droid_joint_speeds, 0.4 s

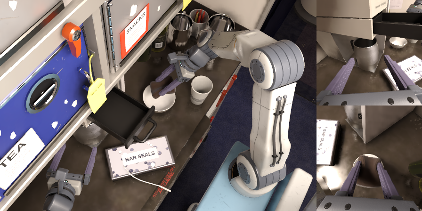R joints 35 20 120 50 47 62, 673 -290 126, 39 41 -82, 72 -69 0, 43. L joints 11 26 122 90 62 36, 734 56 183, 41 -82 -40, -89 -45 1, 80. Torso joints 905. Camera 420 212 1081, 21 -41 -89, -83 -55 6

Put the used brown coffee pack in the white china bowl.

[-0.02, 0.08, 0.03, 0.10, -0.08, -0.10, 0.48, 0.00, 0.00, 0.00, 0.00, 0.00, 0.00, 0.00, 0.000]
